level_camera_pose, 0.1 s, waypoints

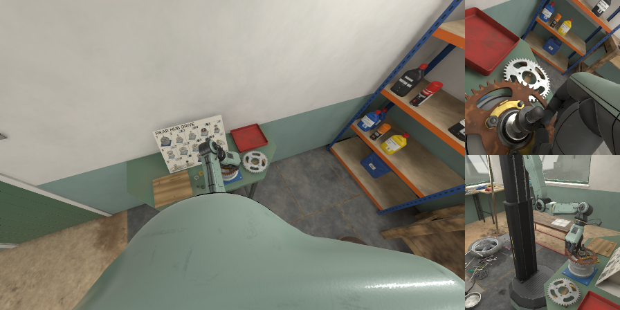R -14 848 459, -9 100 -3, 97 9 23, 0, tips 22 41 129, 24 69 131, 8 52 86, -13 49 76. Base. Head -14 58. Camera 993, 0 85 53, 100 0 0
R496712365491600497597509523000t500500500i500500500m500500500r500500500 B500500500 E500500

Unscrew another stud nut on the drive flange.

R497712365493600495576509565000t501511495i502492496m500500495r500500496
